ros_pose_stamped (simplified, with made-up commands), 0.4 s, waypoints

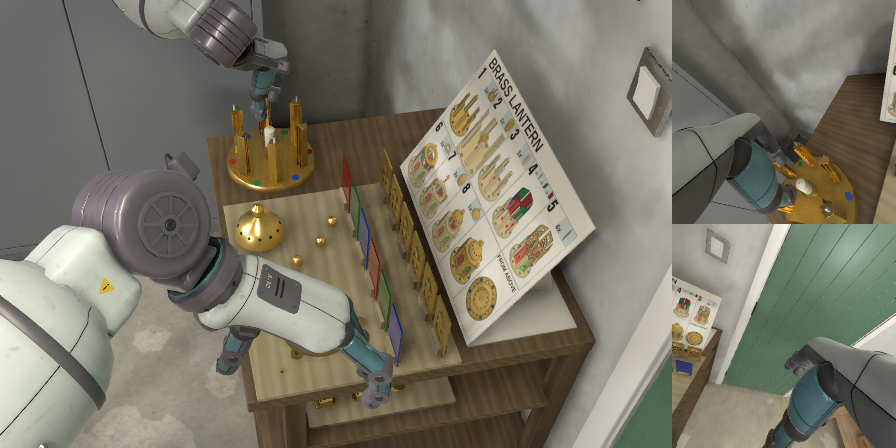R 491 -488 428, 0 -1 -100, 90 -44 0, 119, tips 21 -14 152, 30 130 154, 6 130 155. L 643 228 148, -3 0 -100, -60 -80 2, 20, tips 21 -30 153, 22 -86 155, 9 -54 93. Base. Camera 382 -878 1109, 22 62 -75, 95 -32 2
right_pose: {position: {x: 0.4912, y: -0.4882, z: 0.4283}, orientation: {x: 0.849, y: 0.528, z: -0.004, w: 0.002}}
right_gripper: {position: 0.1190}
right_thumb: {thumb_x: 0.0213, thumb_y: -0.0136, thumb_z: 0.1519}
right_index: {index_x: 0.0299, index_y: 0.1296, index_z: 0.1536}
right_middle: {middle_x: 0.0058, middle_y: 0.1303, middle_z: 0.1545}
left_pose: {position: {x: 0.6432, y: 0.2284, z: 0.1484}, orientation: {x: 0.949, y: -0.315, z: -0.013, w: 0.004}}
left_gripper: {position: 0.0196}
left_thumb: {thumb_x: 0.0212, thumb_y: -0.0304, thumb_z: 0.1529}
left_index: {index_x: 0.0225, index_y: -0.0863, index_z: 0.1547}
left_middle: {middle_x: 0.0087, middle_y: -0.0544, middle_z: 0.0928}
base: {forward: 0.0000, left: 0.0000, turn_left: 0.000}

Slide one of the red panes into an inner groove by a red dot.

right_pose: {position: {x: 0.4915, y: -0.4879, z: 0.4283}, orientation: {x: 0.848, y: 0.530, z: -0.004, w: 0.002}}
right_thumb: {thumb_x: 0.0212, thumb_y: -0.0135, thumb_z: 0.1519}
right_middle: {middle_x: 0.0057, middle_y: 0.1302, middle_z: 0.1545}
left_pose: {position: {x: 0.6436, y: 0.2286, z: 0.1616}, orientation: {x: 0.949, y: -0.315, z: -0.015, w: 0.004}}
left_gripper: {position: 0.0197}
left_thumb: {thumb_x: 0.0209, thumb_y: -0.0300, thumb_z: 0.1529}
left_index: {index_x: 0.0230, index_y: -0.0874, index_z: 0.1545}
left_middle: {middle_x: 0.0087, middle_y: -0.0544, middle_z: 0.0926}
base: {forward: 0.0000, left: -0.0001, turn_left: 0.000}
